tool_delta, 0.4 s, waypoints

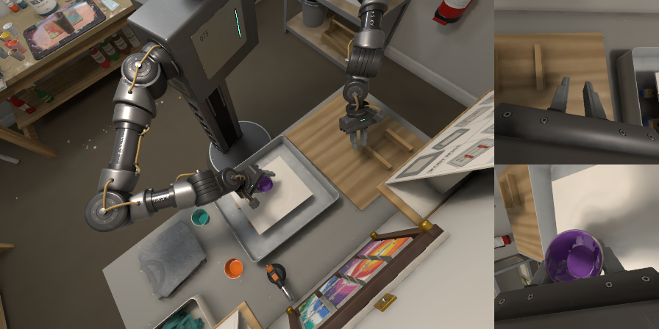R -35 784 244, 58 78 23, -54 58 -61, 59. L 304 771 367, 20 82 -54, -94 0 -35, 24. Base. Camera 915, -13 92 37, 99 14 0

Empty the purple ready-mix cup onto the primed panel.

R511495504501504551498 L500501500 B500500501
